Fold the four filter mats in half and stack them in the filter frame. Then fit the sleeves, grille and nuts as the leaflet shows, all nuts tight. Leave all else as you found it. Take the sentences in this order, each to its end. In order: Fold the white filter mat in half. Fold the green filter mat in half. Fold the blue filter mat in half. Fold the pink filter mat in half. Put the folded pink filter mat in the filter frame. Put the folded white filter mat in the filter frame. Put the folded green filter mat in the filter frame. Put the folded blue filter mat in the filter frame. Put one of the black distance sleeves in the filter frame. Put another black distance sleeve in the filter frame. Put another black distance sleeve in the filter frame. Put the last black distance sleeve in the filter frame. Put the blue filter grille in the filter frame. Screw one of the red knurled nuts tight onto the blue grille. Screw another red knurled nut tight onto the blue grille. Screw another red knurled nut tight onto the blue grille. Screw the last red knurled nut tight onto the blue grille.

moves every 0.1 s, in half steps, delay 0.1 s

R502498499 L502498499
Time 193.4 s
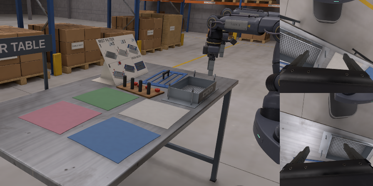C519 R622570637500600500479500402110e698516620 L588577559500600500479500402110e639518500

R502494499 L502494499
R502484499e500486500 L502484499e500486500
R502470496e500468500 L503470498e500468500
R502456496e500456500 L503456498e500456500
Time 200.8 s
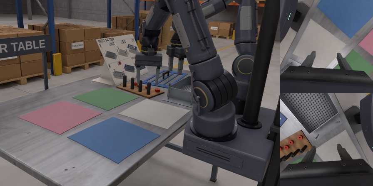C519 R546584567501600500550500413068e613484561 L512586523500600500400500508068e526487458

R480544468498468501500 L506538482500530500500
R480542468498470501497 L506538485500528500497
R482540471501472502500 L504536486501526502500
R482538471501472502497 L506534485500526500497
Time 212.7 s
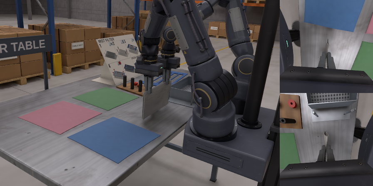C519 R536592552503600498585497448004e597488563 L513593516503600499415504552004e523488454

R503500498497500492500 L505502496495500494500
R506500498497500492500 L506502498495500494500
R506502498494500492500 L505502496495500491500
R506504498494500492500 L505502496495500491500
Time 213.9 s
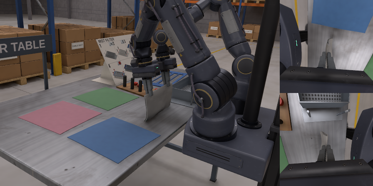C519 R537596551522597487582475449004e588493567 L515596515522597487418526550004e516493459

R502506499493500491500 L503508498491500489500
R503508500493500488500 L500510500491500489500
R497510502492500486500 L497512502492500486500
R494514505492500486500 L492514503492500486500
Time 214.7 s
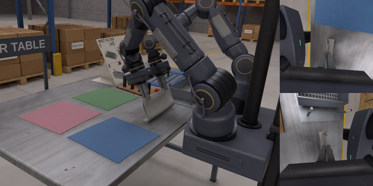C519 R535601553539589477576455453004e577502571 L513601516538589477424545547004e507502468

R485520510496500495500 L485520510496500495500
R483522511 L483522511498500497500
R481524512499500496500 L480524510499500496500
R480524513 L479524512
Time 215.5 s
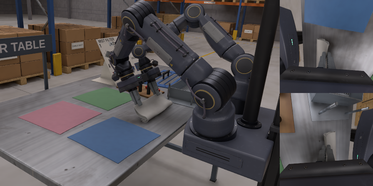C519 R526611558543587474574450455004e566513574 L504611522542587474426550545004e500513476

R483520511 L482518509
R485518510 L483518508
R486516508 L485518510
R486514508 L486516508
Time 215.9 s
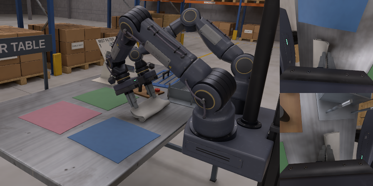C519 R522615560543587474574450454004e562518575 L500615524542587474426550545004e498518479

R486514508 L486514508
R485512510 L486510508
R486510508 L486508508
R488506507 L488508507
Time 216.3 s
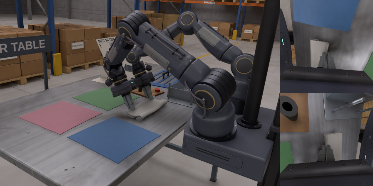C519 R519618563543587474574450455004e559522575 L497618526542587474426550545004e497522481

R489506506 L489506506
L494504502
hold
L502498499
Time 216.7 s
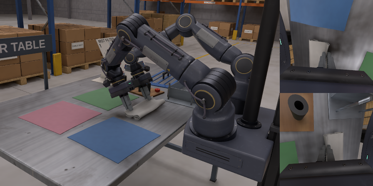C519 R517619564543587474574450454004e558525575 L495619527542587474426550545004e496524483

hold
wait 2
R508492497501498502500 L506490495501500502500
R512482493504498505500 L512482493502500503500
R515474490503500508500 L517476489503500508500
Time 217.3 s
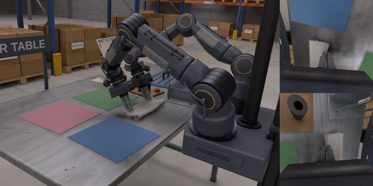C519 R517619564542587475574451455004e558524575 L495619527542587474426549546004e496523482

R517474489505500509500 L519474488505500509500
R521472488505500509500 L520472490505500509500
R521470488506500511500 L521470488506500511500
R523468487507500512500 L523468487507500512500
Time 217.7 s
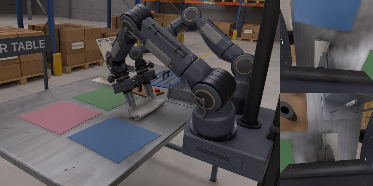C519 R521614561537590478577457453004e564516574 L498614525537590477423543547004e499515478

R523466484507500512500 L523466484507500512500
R523466484508500514500 L523466484508500514500
R522468485510500515500 L523466487510500515500
R523468487510500515500 L523466487510500515500
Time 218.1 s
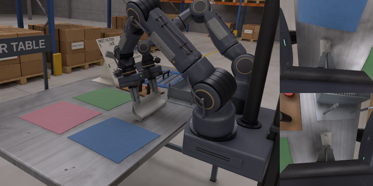C519 R525607559528594483581467451004e572506572 L503607522529594482420534549004e505506472

R523468487510500515500 L522468485510500515500
R523470487510500515500 L522470485510500515500
R522470485510500515500 L523470484510500515500
R524470486510500515500 L524470486510500515500
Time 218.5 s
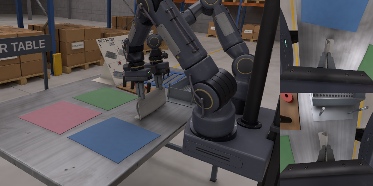C519 R530601556518598489584479449004e582497569 L507601520518598489416521551004e512497464

R524472486508500514500 L524472486508500514500
R524476486507500512500 L524476486507500512500
R524478486506500511500 L523478484506500511500
R523478484506500511500 L525478483505500509500
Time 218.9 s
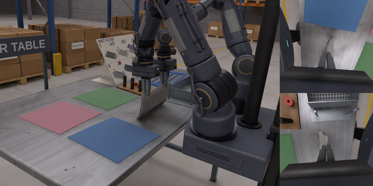C519 R535595553508600495585491448004e593490565 L512595517508600495415509552004e520490457

R523480484506500508500 L526480485505500509500
R523482487505500506500 L523484487503500508500
R520486490504500505500 L519486488504500505500
R512492493 L511490491502500503500
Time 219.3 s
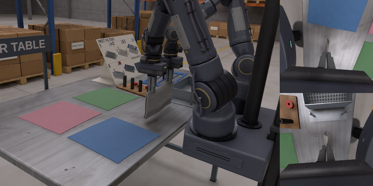C519 R539591550502600499585498448004e601487562 L517591514502600498415502552004e525487452

L505496496
hold
hold
hold
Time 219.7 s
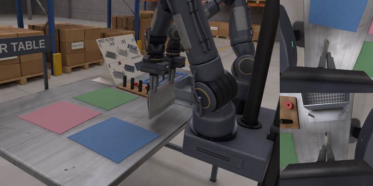C519 R540590549501600500585499448004e603486561 L518590513501600499415501552004e526486450

hold
hold
hold
hold
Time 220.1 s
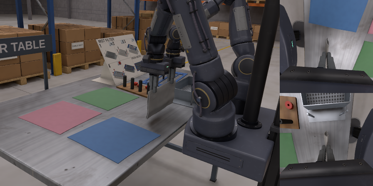C519 R540590549501600500585499448004e603486561 L518590513501600499415501552004e526486450

hold
hold
hold
hold
